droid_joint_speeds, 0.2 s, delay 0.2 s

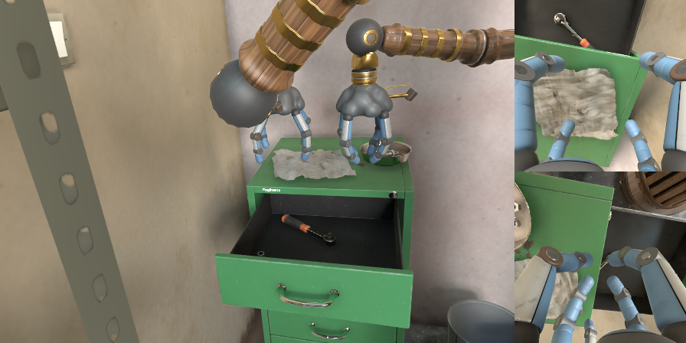R joints 26 48 -89 105 49 -101 -30, 547 35 948, 0 0 -100, -24 97 0, 40, tips 0 -29 178, 30 0 178, 0 30 179, -30 0 179. L joints 35 47 -71 85 44 -100 -37, 726 171 945, 0 0 -100, -26 97 0, 148, tips 0 88 179, 81 0 179, 0 -80 179, -80 0 179. Torso joints 504. Camera -195 620 1297, 86 -34 -38, -40 -91 -10

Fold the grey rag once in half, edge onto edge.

[0.04, 0.05, 0.01, -0.06, 0.05, 0.04, -0.19, 0.80, 0.000, 0.000, 0.000, 0.000, 0.000, 0.000, 0.000, 0.000, 0.000, 0.000, 0.000, 0.000, 0.20, -0.06, -0.02, 0.12, -0.04, -0.06, -0.03, 0.40, 0.000, -0.029, 0.000, -0.039, 0.000, 0.000, 0.000, 0.037, 0.000, 0.036, 0.000, 0.000, 0.000]
